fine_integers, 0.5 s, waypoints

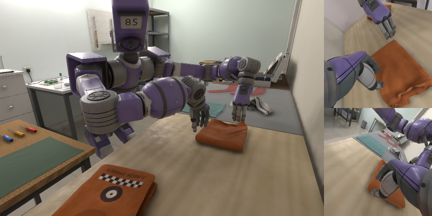R 433 70 82, -2 6 -100, -21 97 6, 33, tips 15 23 124, 21 71 125, 4 71 125, -13 71 122. L 528 253 96, -5 21 -98, -21 95 22, 33, tips 14 -23 125, 21 -70 126, 4 -71 126, -13 -71 122. Base. Camera 796 -537 418, -64 69 -34, 74 67 -2
43327,7016,8228,3364,-31106,-966,3273,1516,2335,12408,2089,7094,12528,422,7123,12510,-1273,7124,12179,52807,25294,9649,3334,-30753,-3405,3268,1446,-2289,12456,2092,-7044,12566,393,-7069,12554,-1284,-7115,12189,0,0,0

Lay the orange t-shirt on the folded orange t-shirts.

43674,8373,6202,3353,-31078,-1809,3239,1532,2320,12409,2086,7132,12525,421,7138,12534,-1276,7118,12182,58914,12010,6208,3351,-31006,-1944,3334,1456,-2242,12463,2089,-7066,12570,395,-7127,12594,-1286,-7109,12193,-13,1,0
